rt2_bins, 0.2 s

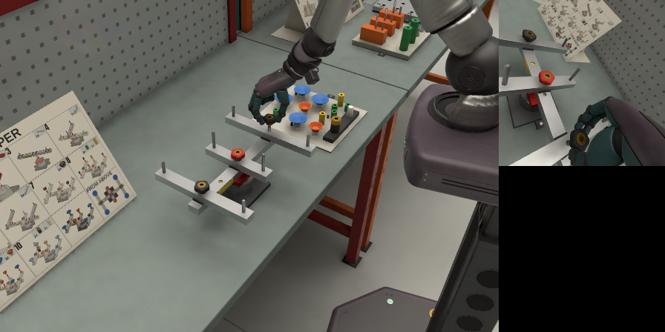R 496 -74 143, 0 0 -100, 92 38 0, 26, tips 15 25 124, 23 66 125, 6 66 125, -10 43 56, -22 42 51. Base. Camera 165 952 909, 27 -71 -65, -94 -35 0

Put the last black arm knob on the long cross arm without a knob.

0 128 130 126 128 128 129 225 127 128 128 128 128 128 128 128 128 128 128 128 128 128 128 128 128 128
